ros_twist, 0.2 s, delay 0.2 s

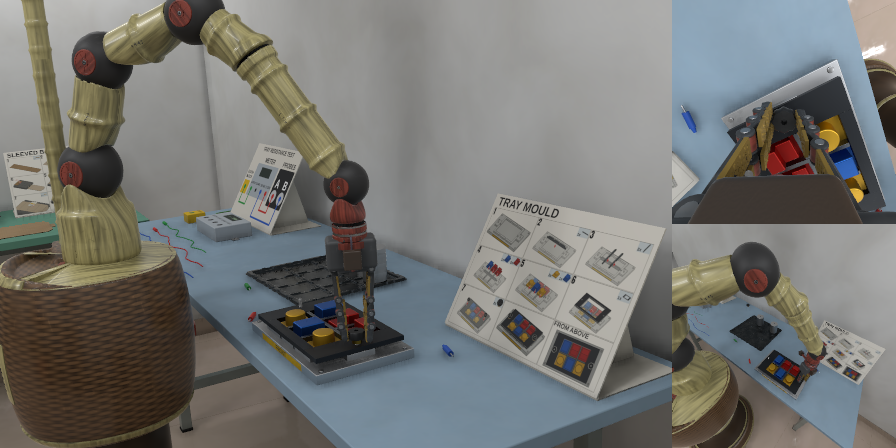R 445 -373 875, 0 -1 -100, -94 33 0, 31. Base. Camera -35 -1548 1376, 35 91 -23, 92 -37 -7

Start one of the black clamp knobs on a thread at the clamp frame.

twist: {linear: {x: 0.001, y: -0.001, z: -0.001}, angular: {x: -0.02, y: 0.00, z: -2.06}}
gripper: {position: 0.020}
cmd_vel: {linear: {x: 0.000, y: 0.000}, angular: {z: 0.00}}
